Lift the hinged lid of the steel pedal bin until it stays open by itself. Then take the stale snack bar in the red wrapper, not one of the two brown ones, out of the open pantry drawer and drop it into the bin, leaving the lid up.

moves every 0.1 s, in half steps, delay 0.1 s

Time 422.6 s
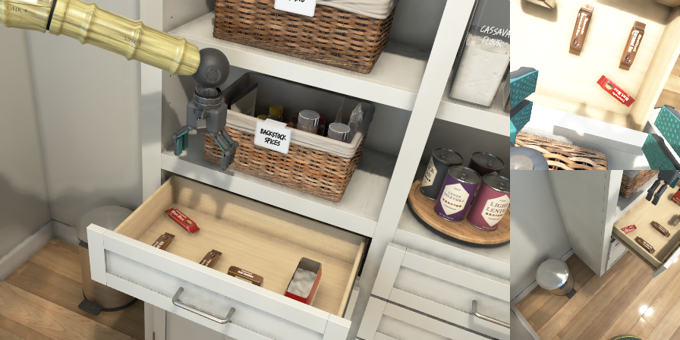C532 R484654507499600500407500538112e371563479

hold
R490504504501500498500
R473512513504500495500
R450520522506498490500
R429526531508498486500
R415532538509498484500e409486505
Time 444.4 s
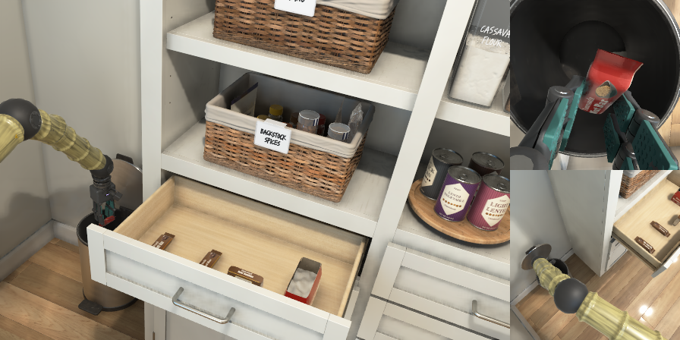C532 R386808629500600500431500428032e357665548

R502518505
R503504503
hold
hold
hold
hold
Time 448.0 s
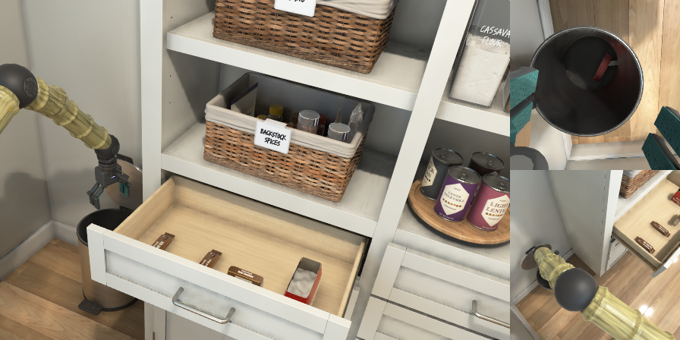C532 R395778620500600501431500428112e360635542

hold
hold
hold
hold
hold
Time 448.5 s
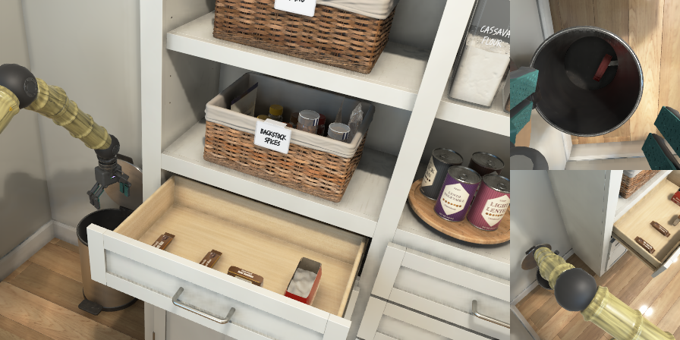C532 R395778620500600501431500428112e360635542

hold
hold
hold
hold
hold
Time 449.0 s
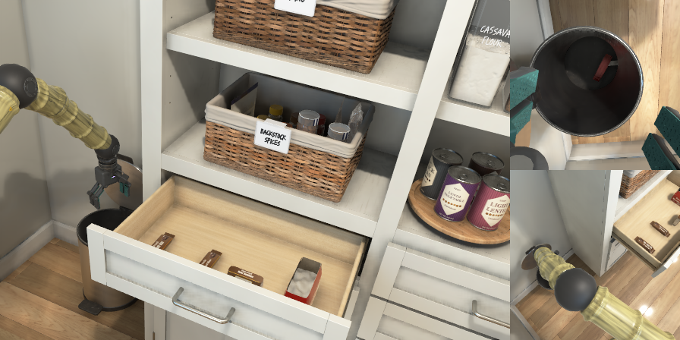C532 R395778620500600501431500428112e360635542

done
